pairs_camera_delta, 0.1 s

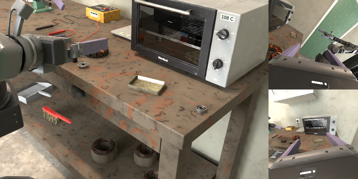R -122 -109 645, 48 -26 84, 88 15 -45, 110. L -322 -327 1037, 49 59 -64, -73 -12 -68, 110. Camera 469, 3 -86 -50

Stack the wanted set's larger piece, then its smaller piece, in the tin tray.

R: grip=-40 | L: position x=+0 y=+0 z=+0
